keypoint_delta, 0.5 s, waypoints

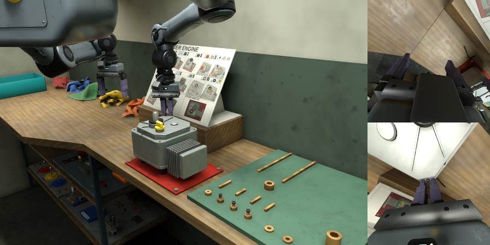R -74 376 1119, 0 100 0, -99 0 11, 13. L -303 328 1286, 0 100 0, 94 0 -35, 94. Base. Camera 521, -1 34 94, 100 4 0

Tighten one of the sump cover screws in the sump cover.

R493500499492499516511499482 L500500500 B500500500
